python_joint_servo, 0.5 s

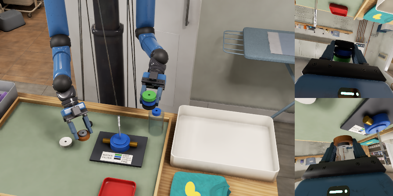R joints -12 9 87 19 -54 -27, 614 -42 119, 59 39 -71, -55 83 0, 52. L joints 12 -12 118 34 -43 -35, 553 228 247, 92 -20 -35, 21 98 0, 53. Torso joints 832. Base. Camera 1611 207 1134, -77 1 -64, 0 100 1
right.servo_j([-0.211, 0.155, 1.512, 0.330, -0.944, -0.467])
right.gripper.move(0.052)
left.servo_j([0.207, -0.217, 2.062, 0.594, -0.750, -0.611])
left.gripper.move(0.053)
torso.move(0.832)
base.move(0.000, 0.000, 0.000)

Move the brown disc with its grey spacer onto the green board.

right.servo_j([-0.190, 0.172, 1.293, 0.401, -0.763, -0.587])
right.gripper.move(0.042)
left.servo_j([0.207, -0.218, 2.063, 0.594, -0.749, -0.611])
left.gripper.move(0.043)
